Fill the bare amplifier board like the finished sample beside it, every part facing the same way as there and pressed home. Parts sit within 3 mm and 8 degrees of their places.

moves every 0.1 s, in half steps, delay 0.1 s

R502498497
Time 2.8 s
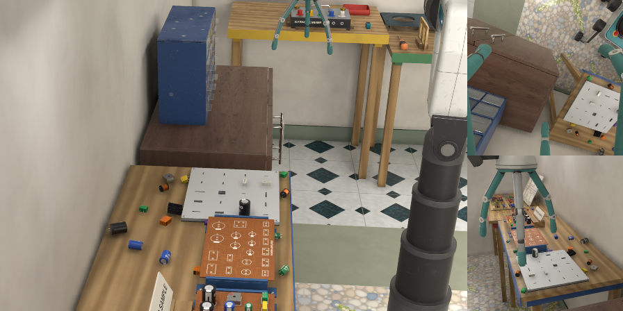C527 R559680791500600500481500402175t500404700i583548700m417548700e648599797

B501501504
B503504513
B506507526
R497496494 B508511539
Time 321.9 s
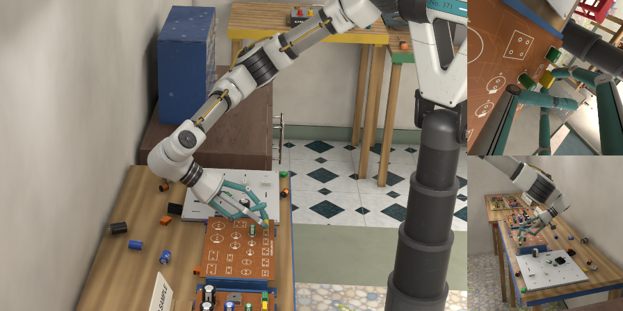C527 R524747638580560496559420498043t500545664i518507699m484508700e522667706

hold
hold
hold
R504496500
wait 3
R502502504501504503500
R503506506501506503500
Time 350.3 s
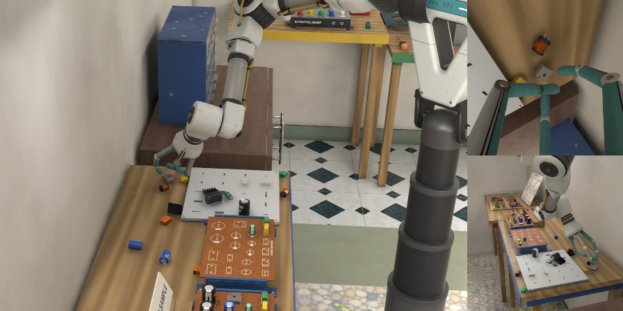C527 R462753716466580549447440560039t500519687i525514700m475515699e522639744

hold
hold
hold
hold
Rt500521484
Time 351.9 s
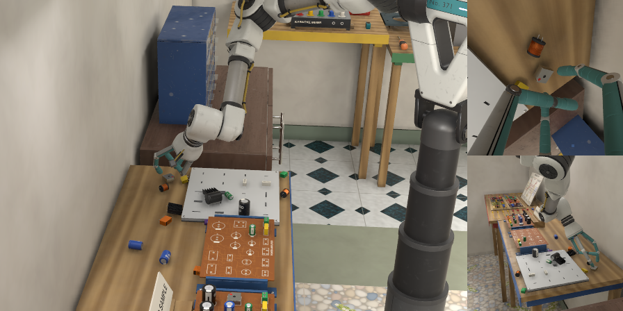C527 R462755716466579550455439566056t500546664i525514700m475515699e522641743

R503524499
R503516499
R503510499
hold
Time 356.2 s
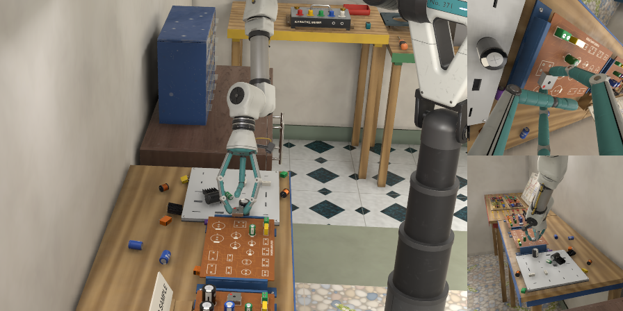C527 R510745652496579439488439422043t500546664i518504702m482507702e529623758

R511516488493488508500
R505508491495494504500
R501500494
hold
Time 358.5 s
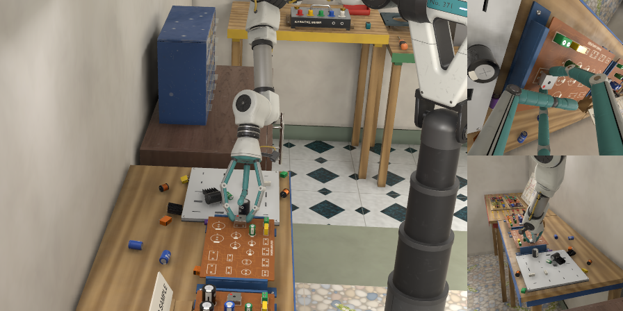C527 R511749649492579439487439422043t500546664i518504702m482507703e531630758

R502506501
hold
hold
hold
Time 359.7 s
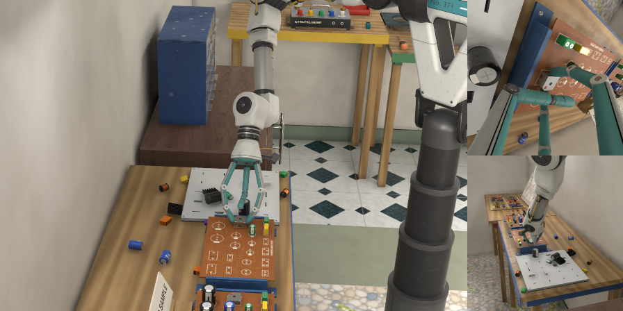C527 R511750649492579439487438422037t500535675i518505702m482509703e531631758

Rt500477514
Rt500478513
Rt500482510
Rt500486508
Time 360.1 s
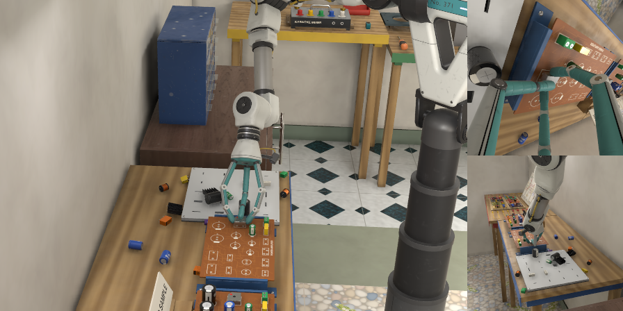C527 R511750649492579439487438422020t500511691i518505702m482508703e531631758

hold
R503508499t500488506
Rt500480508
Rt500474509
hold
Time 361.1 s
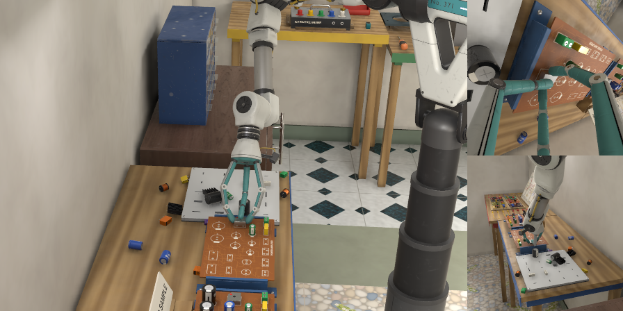C527 R511749649492578438488438423017t500507693i518503702m482506703e531631758

R503522502
R503522502
hold
hold
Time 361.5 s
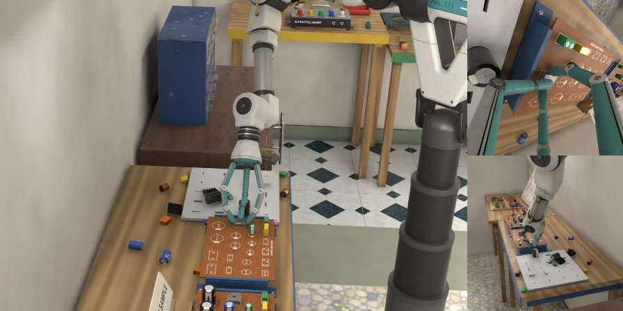C527 R511750649492578438488438423017t500508693i518503701m482506703e531632758

Rt500488507
Rt500484508
Rt500481508
Rt500505497
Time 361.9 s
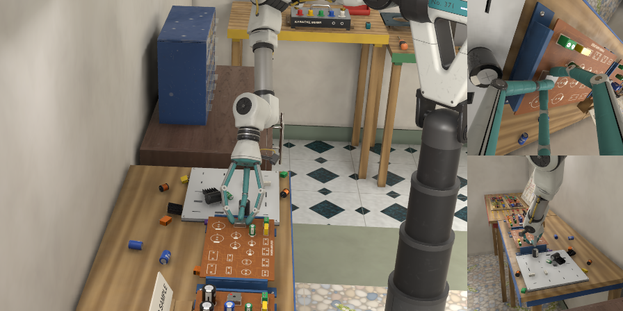C527 R511751649492578438488438423019t500510693i518505701m482508703e531632758

Rt500522486
hold
R504514498
Rt500503498
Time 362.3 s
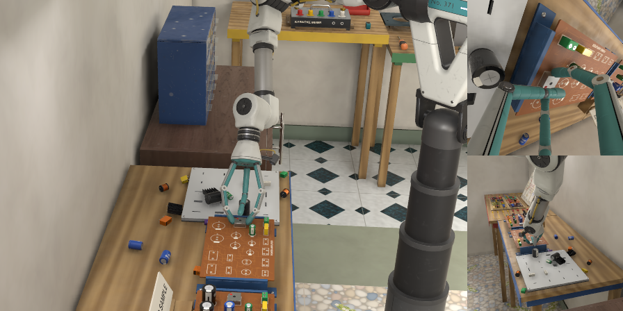C527 R511751650492578438488438423034t500530680i518507701m482510703e532633758

hold
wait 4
R501504494
R500498491
R501496489
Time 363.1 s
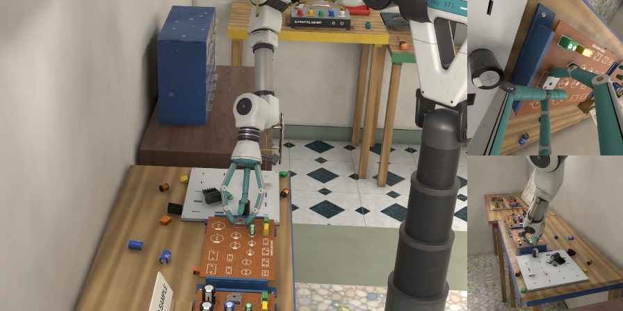C527 R512751649492578438487438423035t500531679i517507701m481510703e532633758

Rm517495496
Ri483499496m517498496
hold
hold
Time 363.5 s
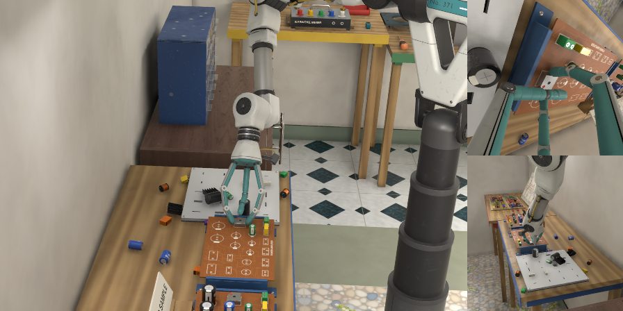C527 R511751649492579439487439422034t500531679i517504701m481508703e531632758

R501498494
R502494492
hold
hold
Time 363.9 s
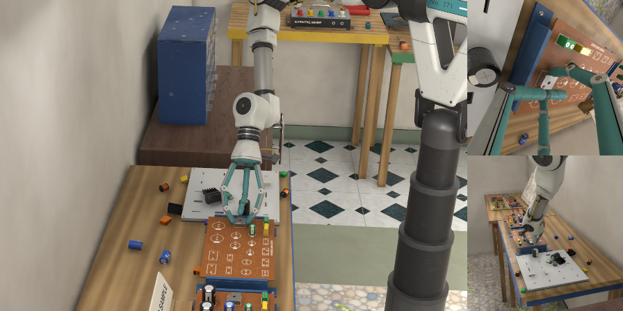C527 R511751649492579439487439422033t500531679i517504701m481507703e531632758

hold
R501496494t500510490i512507500m492504500
Rt500514486i514508499m487507500
Rt500512487m485509500
Ri507505499m493505499
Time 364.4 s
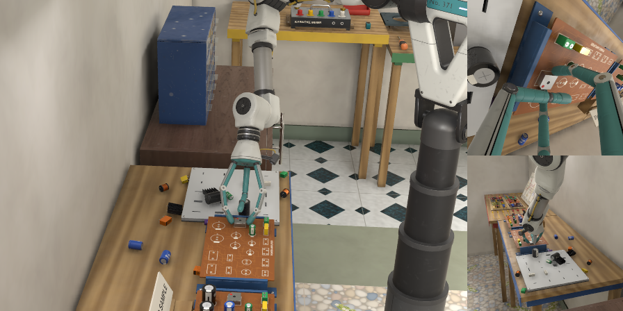C527 R511750648492579439487439422049t500540670i525509701m476510703e530632757

Ri498503500m503501498
Ri495502500m507499498
Rm505499498
hold
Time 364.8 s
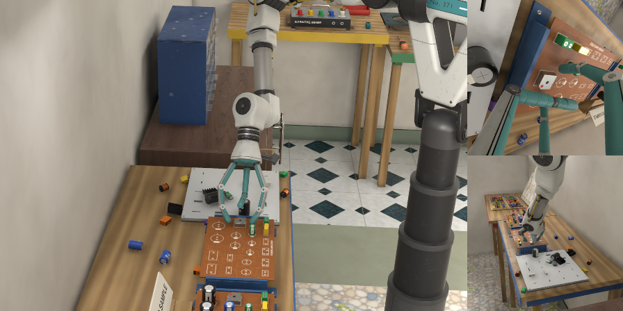C527 R511750648492579439487439422060t500546664i528514700m472515701e530632757

Rm501500499
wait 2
R498476499503500499500
R492456502504500500500
R478446511509498500500
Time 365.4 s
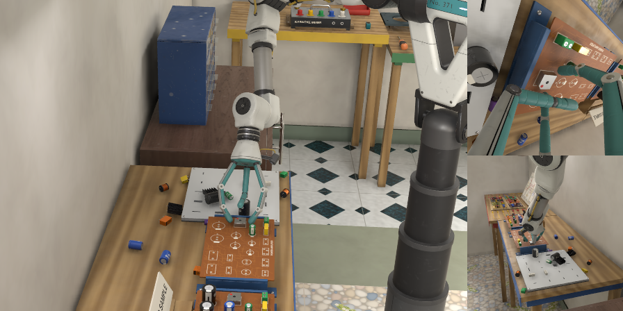C527 R511750648493579439487439422057t500546664i526514700m475514700e530631757

R470454520515496502500
R465460526519494499500
R456478537526494499500
R437498550533490498500
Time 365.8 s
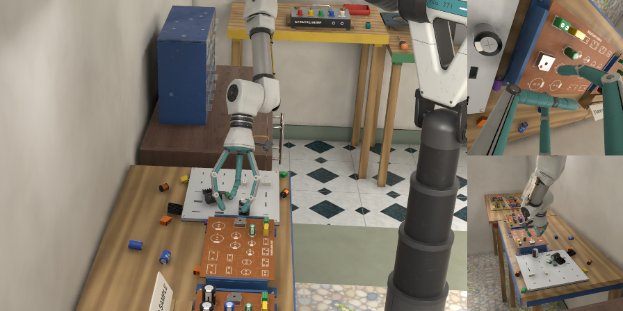C527 R506742651493583445489444418057t500546664i526514700m475514700e528622758

R432522556536488497500
R436542549534488496500
R453556535529490498500
R471558523519494499500
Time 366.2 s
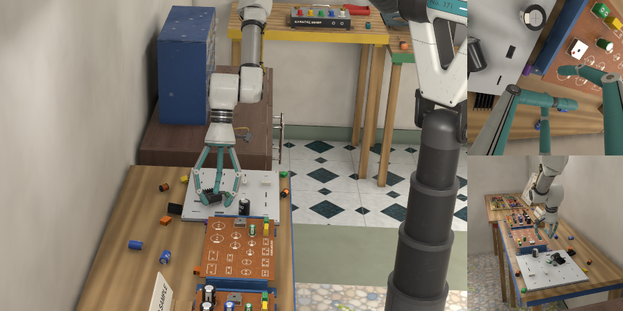C527 R494745661497592461493461408057t500546664i526514700m475514700e526622755

R486548513512498500500
R496528507
hold
hold
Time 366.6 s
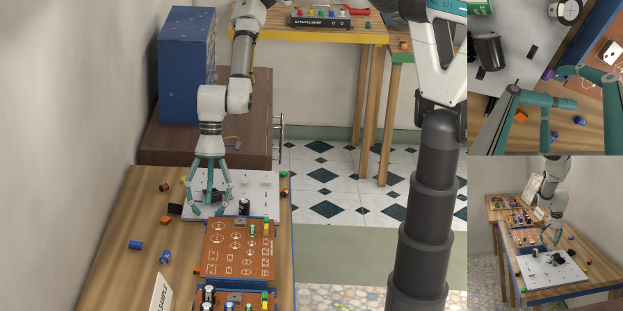C527 R490754664499595469495469405057t500546664i526514700m475514700e524627751

hold
hold
hold
hold
R504498500
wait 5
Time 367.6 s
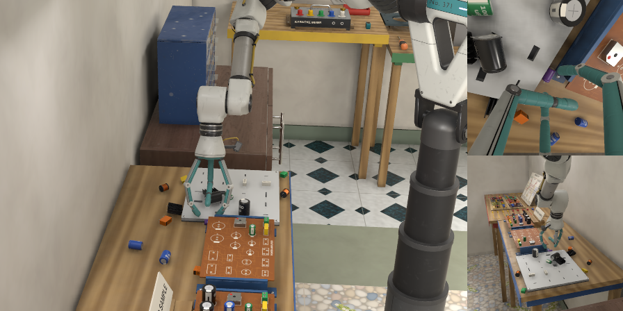C527 R490755664499595469495469405057t500546664i526514700m475514700e524628751

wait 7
R503510502500494500500
R503522502500488500500
R503528502
R504526500
R503518499
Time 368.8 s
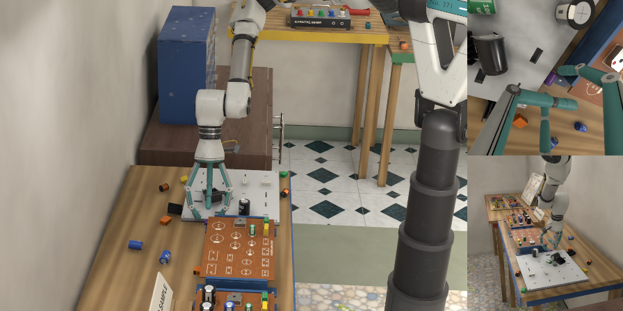C527 R490758665500595469500469405057t500546664i526514700m475514700e523629750

R505510498
hold
hold
R502498501
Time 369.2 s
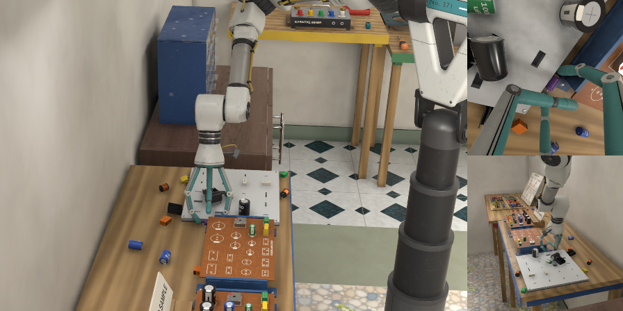C527 R491760665500595469500469405057t500546664i526514700m475514700e523631749

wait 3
Ri496499502m504498502
hold
Ri495498501
Ri493496500m506497500
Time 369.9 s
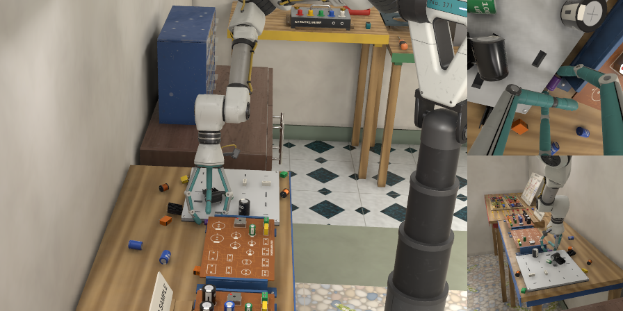C527 R490760665500595469500469405053t500546664i523514702m477513701e523631749

Ri493495499m506496500
Ri493495499m507496500
Rm507496499
Ri495497499m508496498
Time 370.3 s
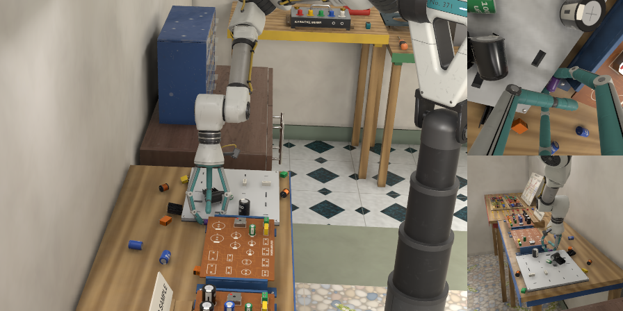C527 R490760665500595469500469405046t500546664i518510702m482510702e523631749

Ri495498499
Rm506497499
Rm505498499
hold
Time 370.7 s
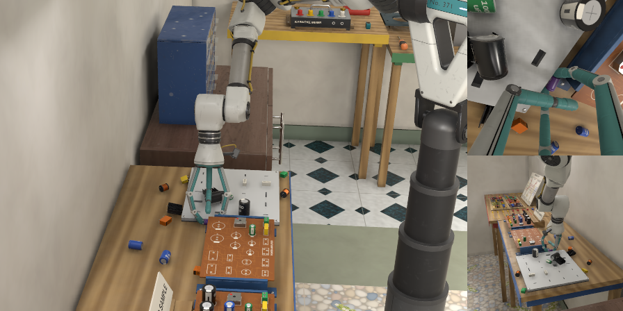C527 R490760665500595469500469405044t500546664i518510702m483509702e523631749

hold
R504490500i494497498
R504478500m505499499
R504464500
R504456500
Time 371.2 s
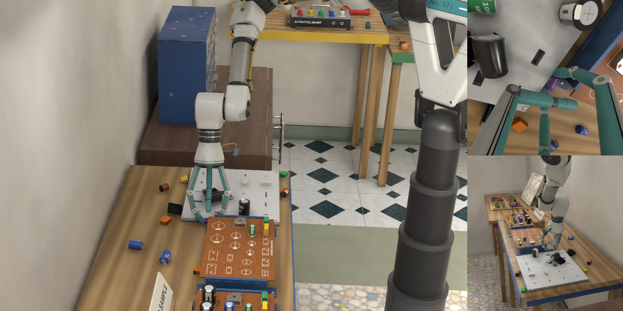C527 R490758665500595469500469405044t500546664i518509702m483509702e523630749

R504458500i495498499
R503464499i495499499m506499499
R504476498
Ri495500499
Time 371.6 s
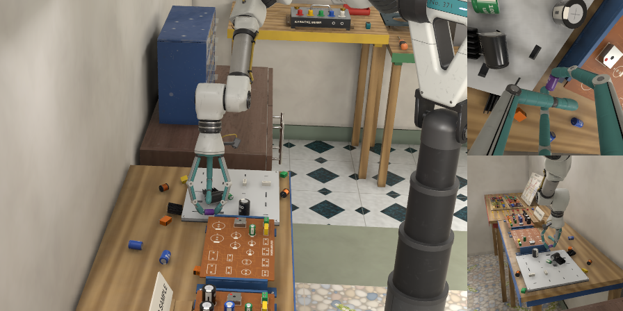C527 R490752665500595469500469405043t500546664i518508701m483509702e524626752

hold
hold
hold
R504478500
R508458502
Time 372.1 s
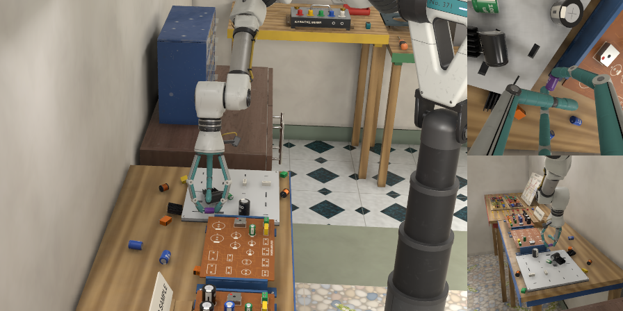C527 R491751665500595469500469405043t500546664i518508701m483508702e524626752

R519434506502506501500
R536422514503516499500
R561424526504530500500
R585438537507540499500
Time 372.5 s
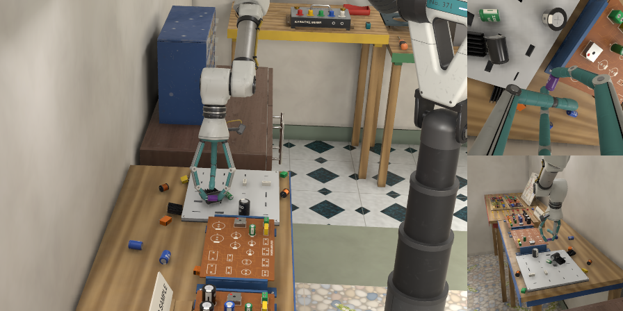C527 R494741666498595470495470405043t500546664i518508701m483508702e526620756

R598468546507548499500
R598498551506554501500
R594534549504552500500
R589556541502548501500
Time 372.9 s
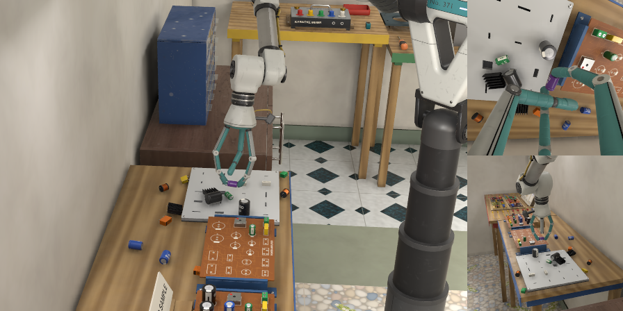C527 R508737675490597476468474409043t500546664i518508701m483508702e531611762

R582566530500536500500
R572564520500526500500
R551558511
R531550506500508500500
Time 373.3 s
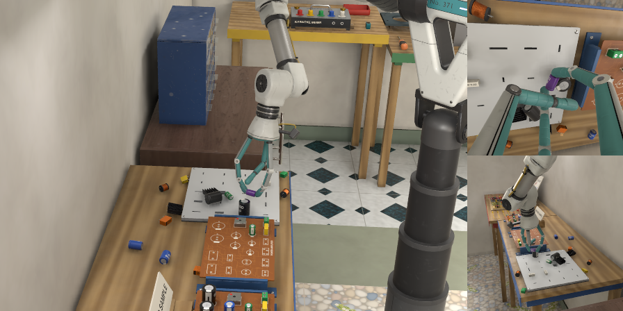C527 R521747680485597480450475417043t500546664i518508701m483508702e531615762

R517534503
hold
hold
hold
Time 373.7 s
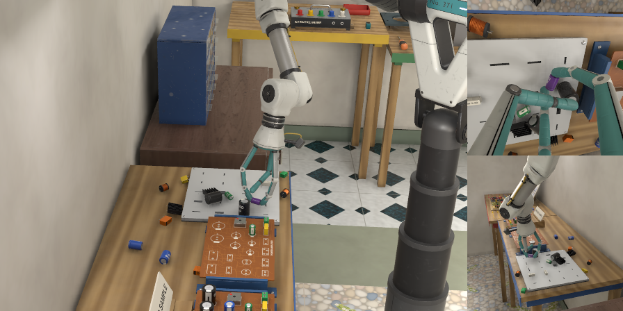C527 R524753681485597480448475418043t500546664i518508701m483508702e530620760

hold
R501506498502500504500
R502514497503500506500
R502516497
R502514497
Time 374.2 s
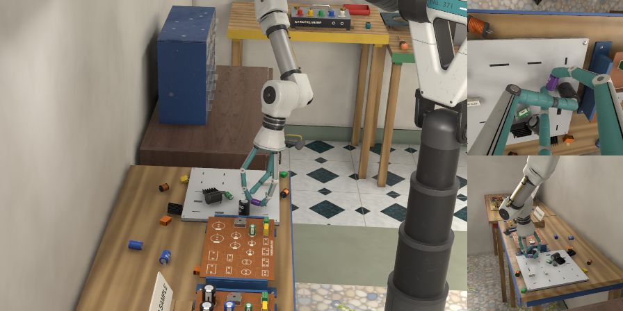C527 R524754681483597481449475418043t500546664i518508701m483508702e530621759

R503508499
hold
R503500499
hold
